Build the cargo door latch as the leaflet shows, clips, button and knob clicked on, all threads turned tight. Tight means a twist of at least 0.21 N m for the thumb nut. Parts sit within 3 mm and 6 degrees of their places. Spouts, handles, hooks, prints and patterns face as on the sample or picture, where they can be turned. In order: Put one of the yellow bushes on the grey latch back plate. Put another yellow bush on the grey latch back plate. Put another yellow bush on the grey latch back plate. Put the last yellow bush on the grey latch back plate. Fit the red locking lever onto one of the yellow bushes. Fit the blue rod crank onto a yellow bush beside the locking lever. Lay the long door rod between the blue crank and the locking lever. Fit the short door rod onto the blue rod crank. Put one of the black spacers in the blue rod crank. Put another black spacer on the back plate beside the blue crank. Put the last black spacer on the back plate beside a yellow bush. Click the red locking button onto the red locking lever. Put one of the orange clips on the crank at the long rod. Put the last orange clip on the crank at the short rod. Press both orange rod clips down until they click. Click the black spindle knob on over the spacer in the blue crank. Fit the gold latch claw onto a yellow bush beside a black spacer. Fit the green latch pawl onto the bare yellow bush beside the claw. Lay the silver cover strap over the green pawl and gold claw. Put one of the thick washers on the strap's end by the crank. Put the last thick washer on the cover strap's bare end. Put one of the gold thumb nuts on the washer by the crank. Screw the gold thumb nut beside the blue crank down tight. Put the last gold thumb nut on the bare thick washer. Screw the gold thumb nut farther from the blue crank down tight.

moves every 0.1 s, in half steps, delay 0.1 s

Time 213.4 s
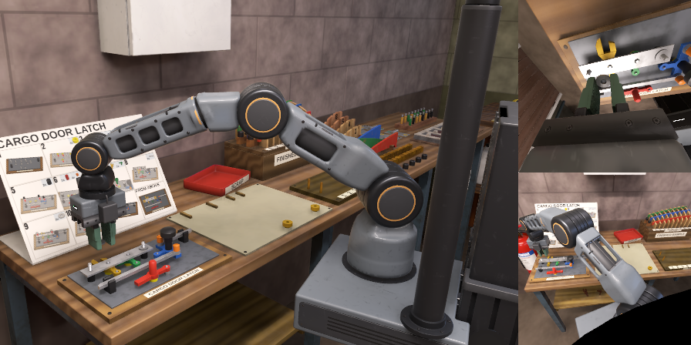C520 R422622465500600501566500575020e504551471

R486532472498494502500
R494528489
R498514500
hold
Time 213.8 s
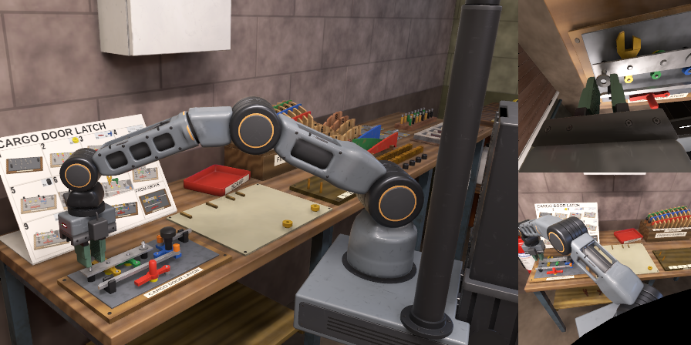C520 R420628461499600500564501577020e501555469

hold
R502500500
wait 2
R500502500
R500508500
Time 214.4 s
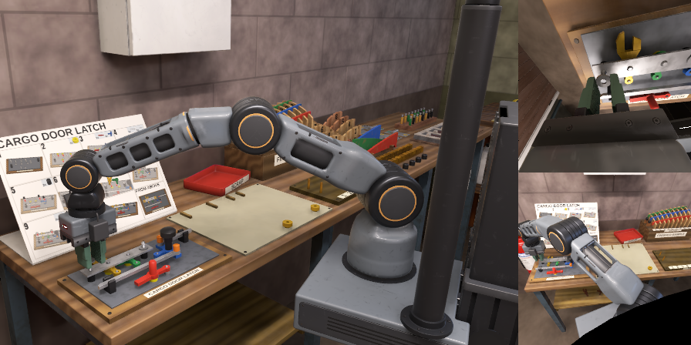C520 R420628462499600500564501577020e501555470

R500512500
R500516500
R500518500
R500518500
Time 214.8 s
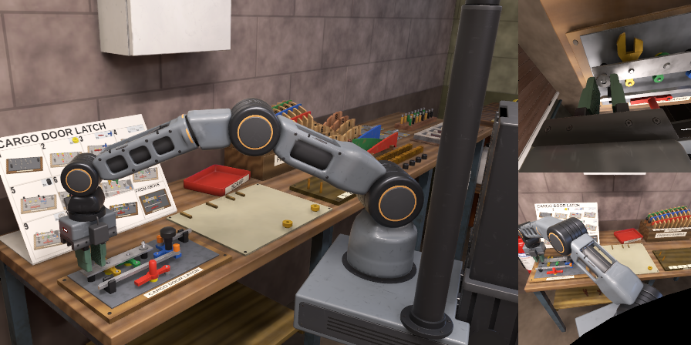C520 R420631462499600500564501577020e501556469

R500514500
R500510500
hold
hold
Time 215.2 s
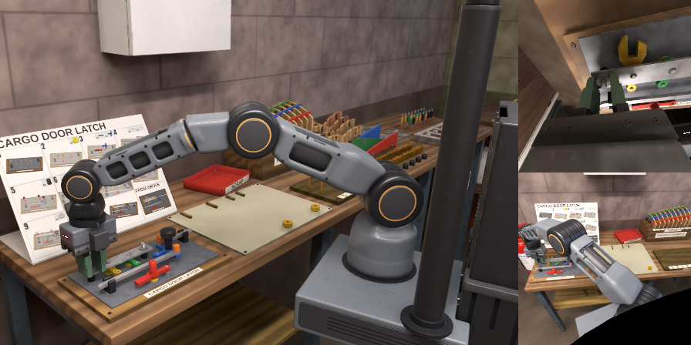C520 R420633461499600500564501577020e500557469

R500500500500500500510
R500500500500500500507
hold
hold
hold
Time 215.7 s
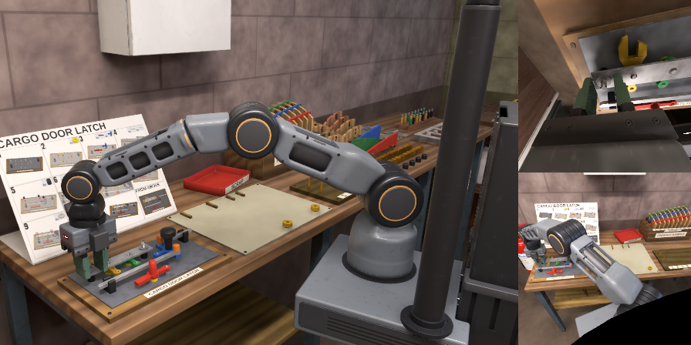C520 R420633461499600500564501577030e500557469

R500492502
R502480502
R502462502
R507452505
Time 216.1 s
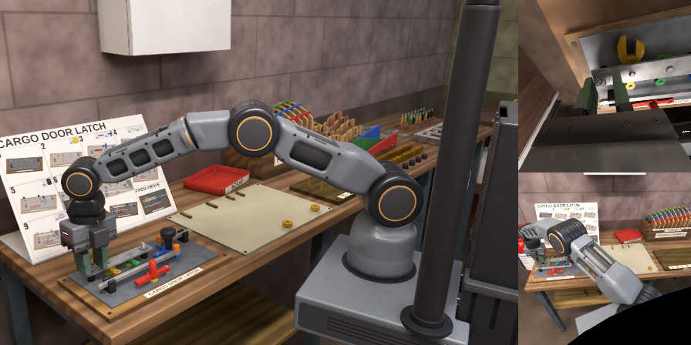C520 R420629462499600500564501577027e501555470

R522452517500498500500
R540462530500496500513
R560474547500494500500
R576484560500492498500
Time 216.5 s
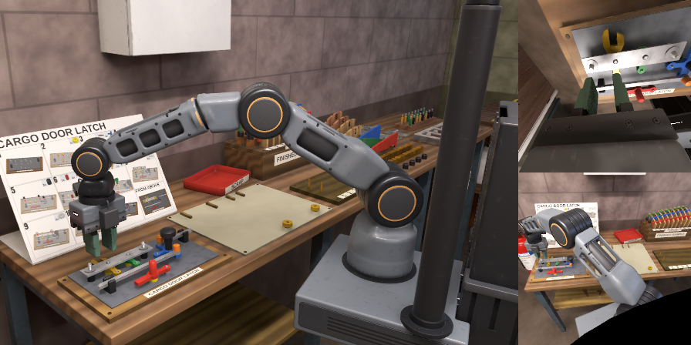C520 R427621467498600500562501578031e508544472

R586492565500490498500
R589496568500488500500
R589498568500488500500
R591498568500486498500
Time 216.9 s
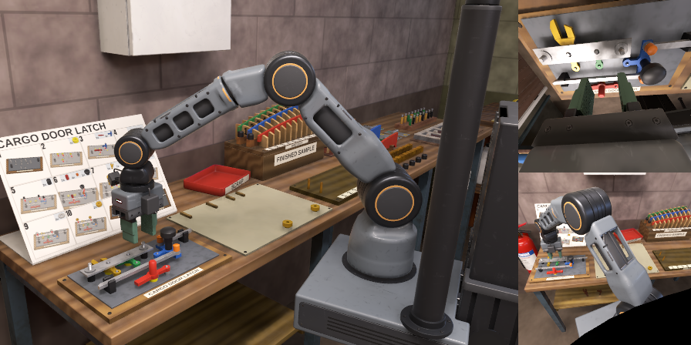C520 R446620481498600500556501583040e521530478

R589500568502486498500
R587500567502486498500
R589500568500486498500
R589500568500486500500
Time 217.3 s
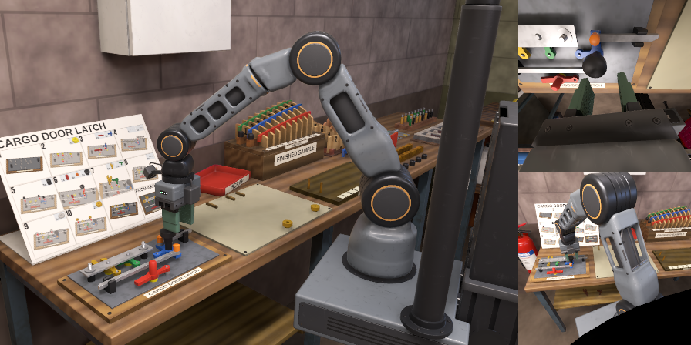C520 R464620495499600500547500588040e533522483

R589500570500484500500
R589500570500484498500
R587500567500484498500
R589500568500486498500
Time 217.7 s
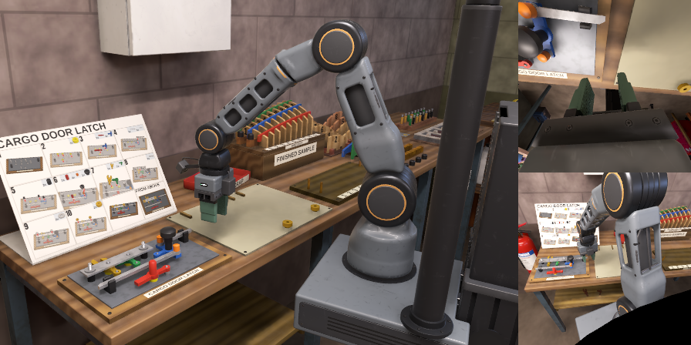C520 R483621509499600500536501593040e545517486

R589500568502486500500
R587500569502486500500
R589500570500486498500
R587500569500488498500
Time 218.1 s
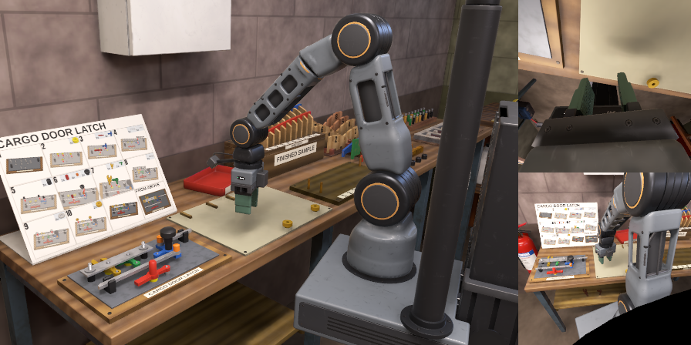C520 R502621523499600500527500596040e555514487

R583504567500488498500
R582510564502490498500
R569520555502492498500
R554528544500494500500
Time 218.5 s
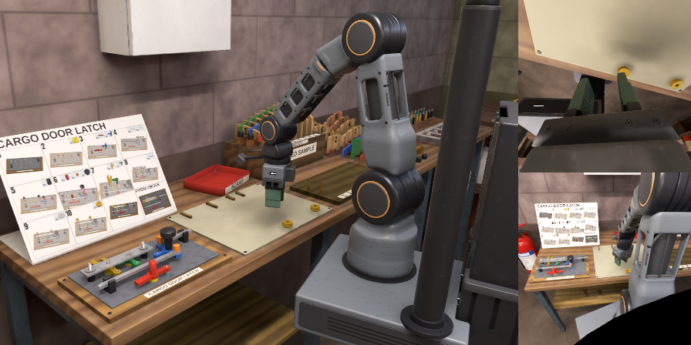C520 R519623536499600500520500598040e559514490

R540538532500494500500
R527546524
R512540512
R503530507
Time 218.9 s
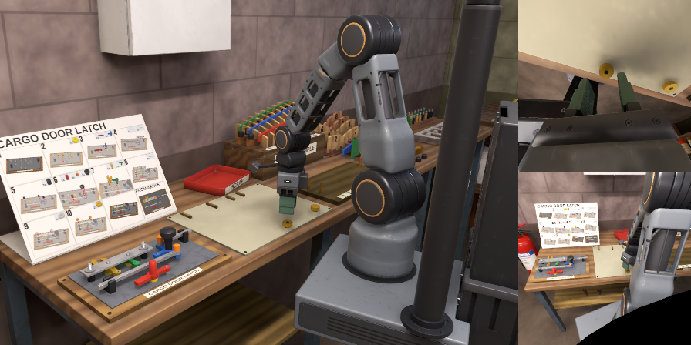C520 R525631541499600500517500599040e557516497

R502516502
hold
R500500500
hold
R498502500
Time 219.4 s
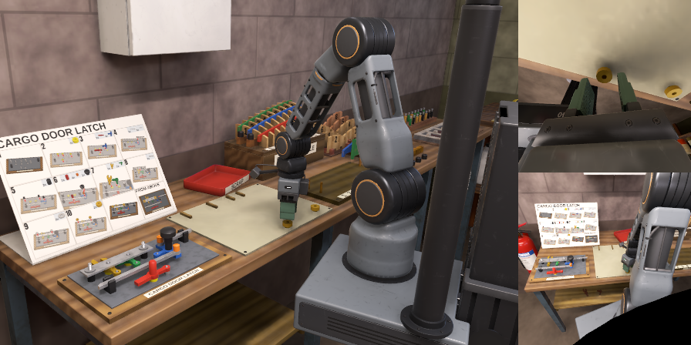C520 R525633541499600500517500599040e556517498

R500512500
R500522500
R500532500
R500534500
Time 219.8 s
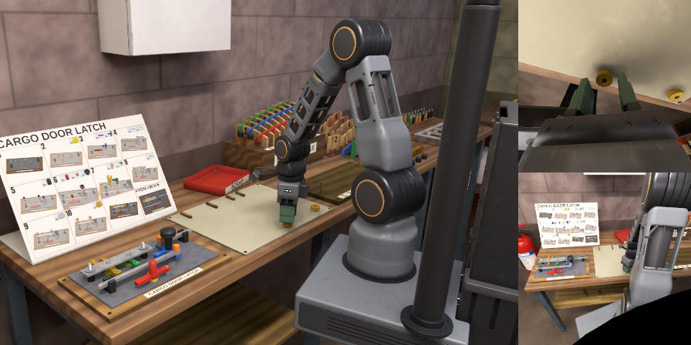C520 R525637541499600501517500599040e554518501

R500526500
R500514500
R500506500
hold
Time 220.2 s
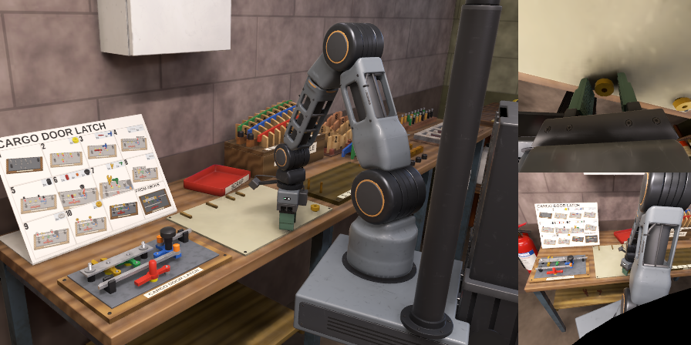C520 R525641541499600500517500599040e552520504

hold
R500500500500500500460
hold
hold
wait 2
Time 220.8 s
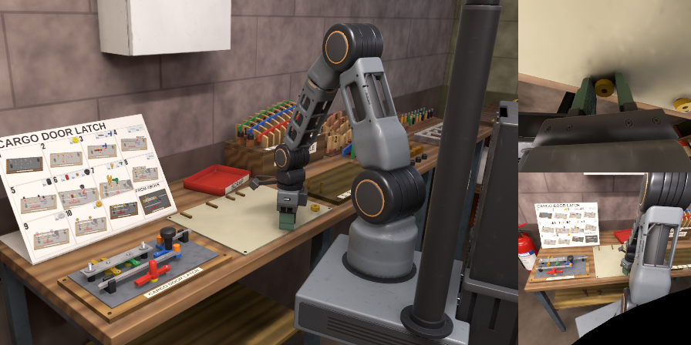C520 R525641541499600500517500599027e551520504

hold
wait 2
R500490500
R498478500
R496458497500496500500
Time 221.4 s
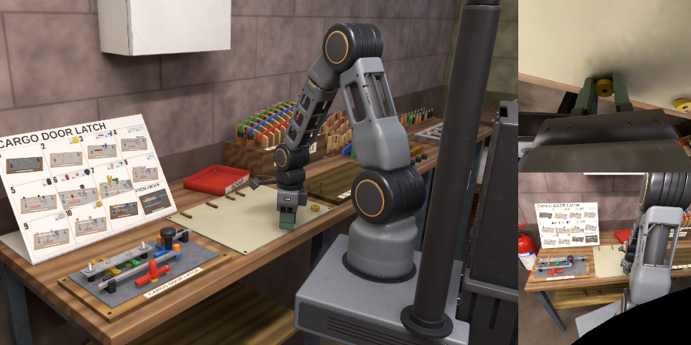C520 R525640541499600501517500598027e553519502

R495442495500494500500
R489436492500494500500
R481440489500492500500
R472448484500492500500
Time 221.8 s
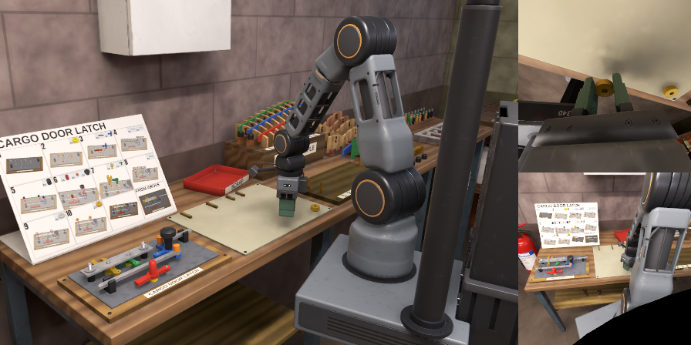C520 R523628540499600501513499599027e558515493

R467454479500492500500
R461464476498490500500
R453470473498490500500
R446480468500488500500
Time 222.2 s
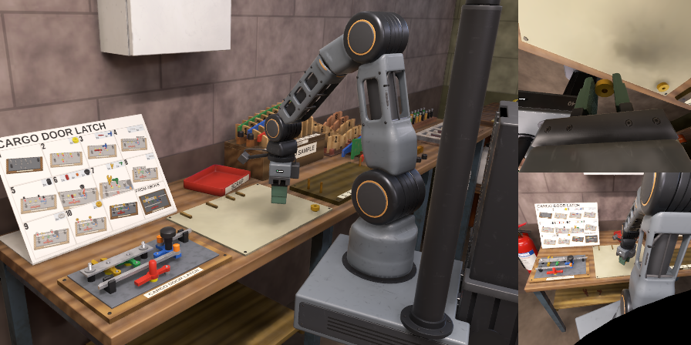C520 R516620535499600500507500600027e559514488

R439486463500486500500
R430494455500484500500
R420498452500482500500
R411500445500480500500
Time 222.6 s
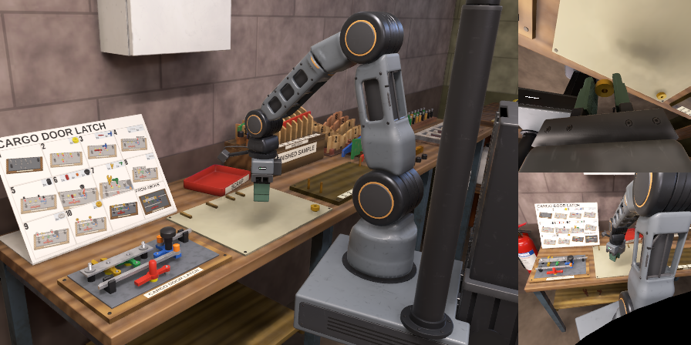C520 R502617527500600501496499600027e554514487

R407500442498478502500
R405500442498476502500
R405500444500476502500
R403502441500476502500
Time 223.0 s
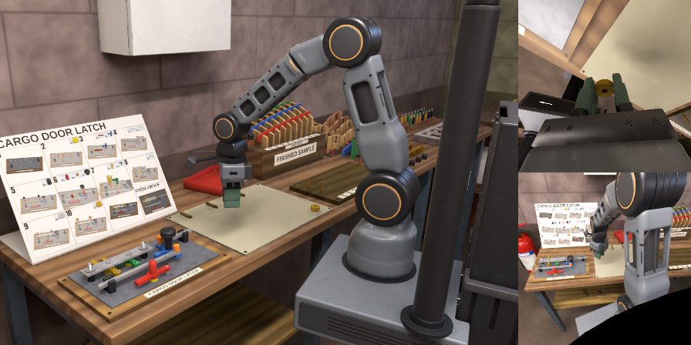C520 R483617515500600500480500598027e544518487

R405502442500478500500
R407500444498480500500
R405500444498480502500
R405504444500480502500
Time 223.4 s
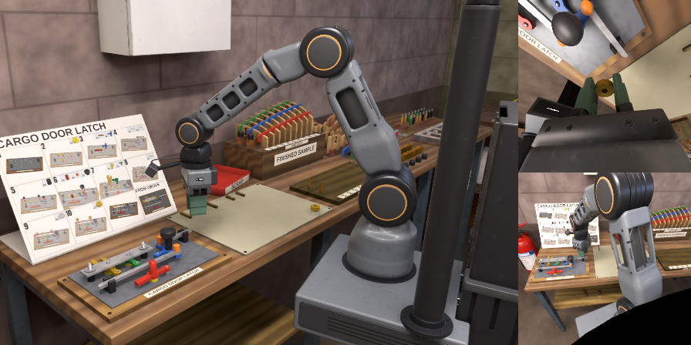C520 R463617503500600500465500594027e531523485

R413508447500484502500
R422516452500488500500
R437522462500490500500
R453530473500492502500
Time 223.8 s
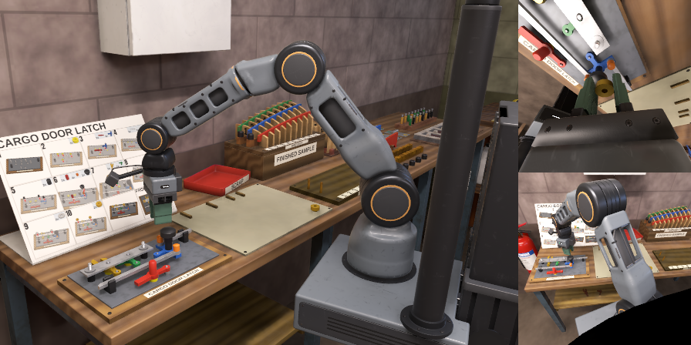C520 R446619492500600500455500589027e519532482

R468534481500494502500
R483534489
R492528497
R500514500
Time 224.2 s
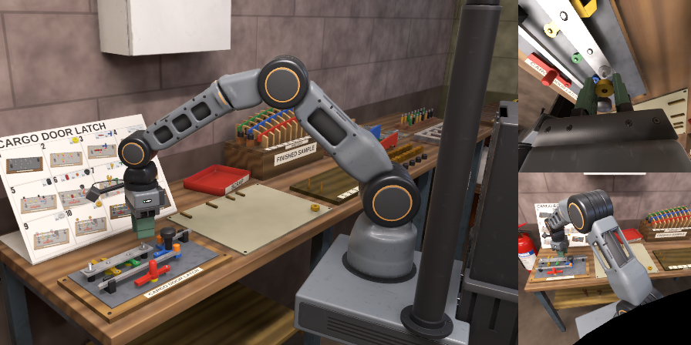C520 R440626489499600500452499588027e514537481

hold
R500500500
hold
hold
R500502500
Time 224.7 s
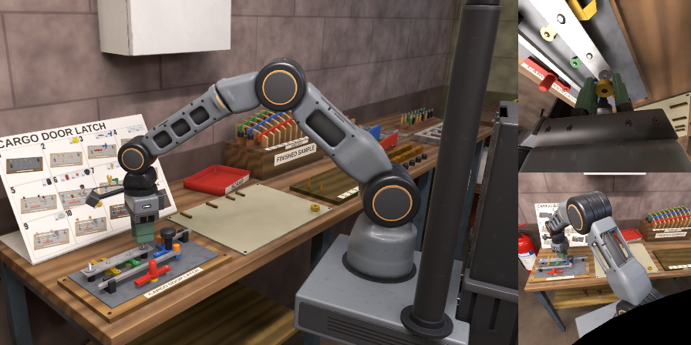C520 R440627489499600500452499588027e514537482

R500506500
R500512500
R500514500
R500514500
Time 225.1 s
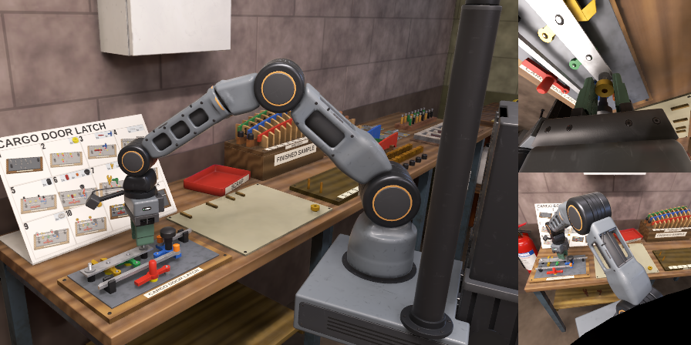C520 R440629489499600500452499588027e513538482

R500510502
R500506500
R500502500
hold
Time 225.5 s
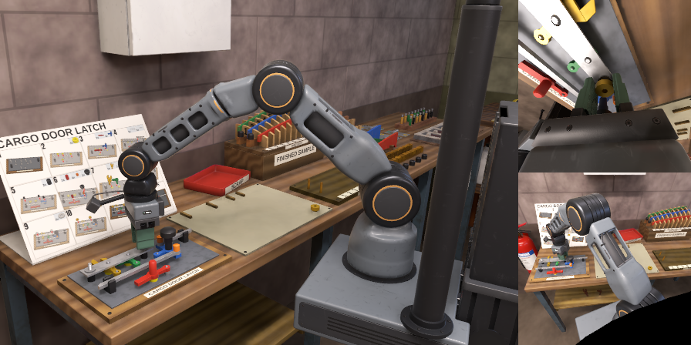C520 R440631489499600500452499588027e513538482

hold
R500502500500544500500
R500502500500588500500
R500502500500606500500
R500502500500608500500
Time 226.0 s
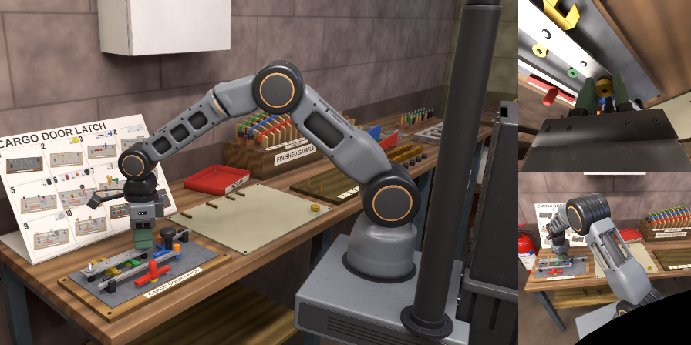C520 R440631489499600500489500599027e513538482

R500502500500610500500
R500502500500608500500
R500502500500608498500
R500502500500610498500
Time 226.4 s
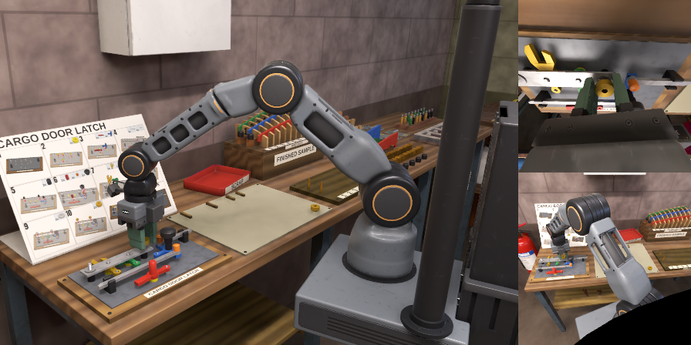C520 R440631489499600500562500578027e513539482

R500502500502610498500
R500502500502610498500
R500502500502610498500
R500502500502610498500
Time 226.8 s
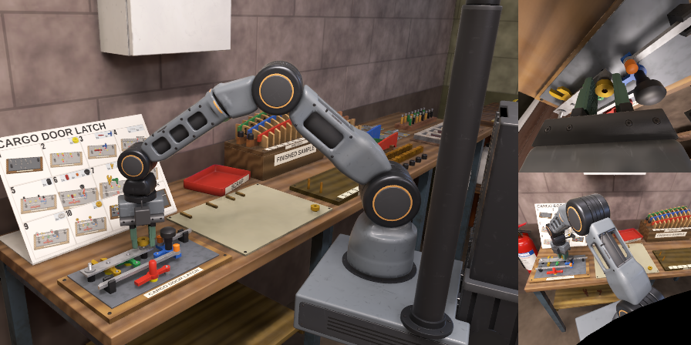C520 R440631489500600500599500511027e512539482

R500502500500608498500
R500502500500608498500
R500502500500610498500
R500502500500610498500
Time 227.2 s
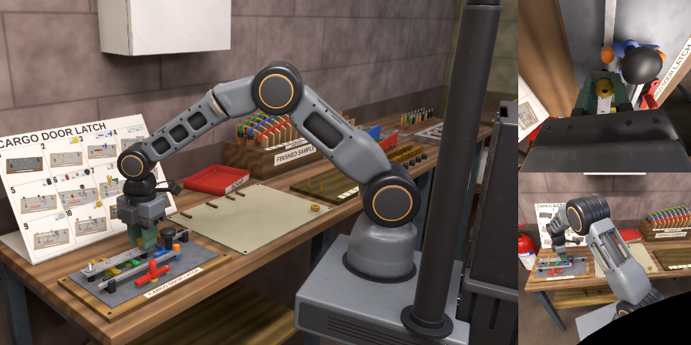C520 R440631489501600500579500438027e512539482

R500502500500610498500
R500502500500602498500
R500502500500564500500
R500502500500526500500
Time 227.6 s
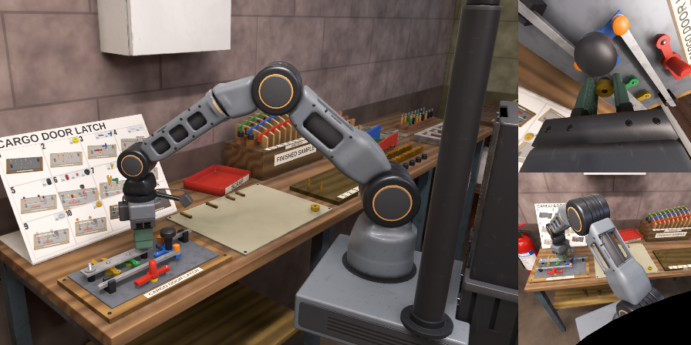C520 R440631489501600500517499401027e512539482

hold
hold
R500502500500500500510
R500502500500498500506
hold
